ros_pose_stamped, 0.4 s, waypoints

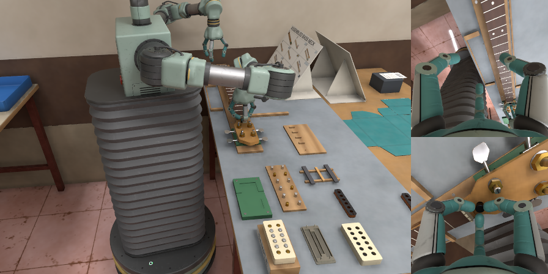R 388 -59 50, 0 0 -100, -93 -36 0, 18, tips 0 -18 132, 15 8 132, -14 8 133. L 381 372 188, 1 0 -100, 100 4 1, 81, tips 0 49 147, 42 -24 146, -42 -25 147. Base. Camera -21 -1134 709, 19 82 -55, 97 -24 -2
right_pose: {position: {x: 0.3878, y: -0.0593, z: 0.0500}, orientation: {x: -0.824, y: 0.567, z: 0.000, w: 0.001}}
right_gripper: {position: 0.0182}
right_thumb: {thumb_x: 0.0000, thumb_y: -0.0177, thumb_z: 0.1322}
right_index: {index_x: 0.0151, index_y: 0.0079, index_z: 0.1322}
right_middle: {middle_x: -0.0143, middle_y: 0.0083, middle_z: 0.1325}
left_pose: {position: {x: 0.3807, y: 0.3721, z: 0.1876}, orientation: {x: 0.694, y: 0.720, z: 0.002, w: 0.004}}
left_gripper: {position: 0.0813}
left_thumb: {thumb_x: 0.0000, thumb_y: 0.0491, thumb_z: 0.1470}
left_index: {index_x: 0.0415, index_y: -0.0241, index_z: 0.1461}
left_middle: {middle_x: -0.0421, middle_y: -0.0246, middle_z: 0.1467}
base: {forward: 0.0000, left: 0.0000, turn_left: 0.000}

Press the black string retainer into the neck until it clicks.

right_pose: {position: {x: 0.3884, y: -0.0611, z: 0.0559}, orientation: {x: -0.823, y: 0.567, z: 0.000, w: 0.000}}
right_gripper: {position: 0.0206}
right_thumb: {thumb_x: 0.0000, thumb_y: -0.0187, thumb_z: 0.1322}
right_index: {index_x: 0.0161, index_y: 0.0089, index_z: 0.1322}
right_middle: {middle_x: -0.0153, middle_y: 0.0093, middle_z: 0.1325}
left_pose: {position: {x: 0.3808, y: 0.3720, z: 0.1876}, orientation: {x: 0.695, y: 0.719, z: 0.003, w: 0.005}}
left_gripper: {position: 0.0815}
left_thumb: {thumb_x: 0.0000, thumb_y: 0.0489, thumb_z: 0.1470}
left_index: {index_x: 0.0413, index_y: -0.0245, index_z: 0.1461}
left_middle: {middle_x: -0.0423, middle_y: -0.0245, middle_z: 0.1466}
